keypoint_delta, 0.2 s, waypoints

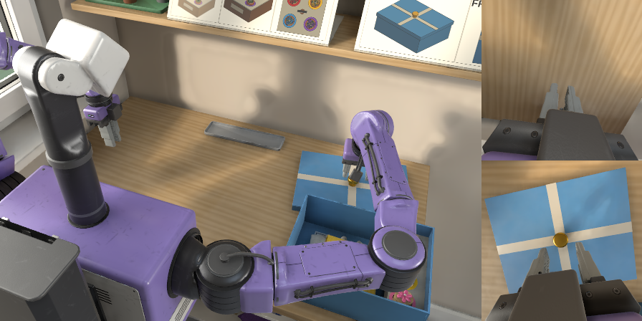R 319 760 866, 8 94 33, 98 0 -22, 48. L -351 729 964, 8 100 -3, -36 1 -93, 16. Base. Camera 841, 1 64 77, 100 -1 0

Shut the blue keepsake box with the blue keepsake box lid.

R501522514501501499501501499 B500500500
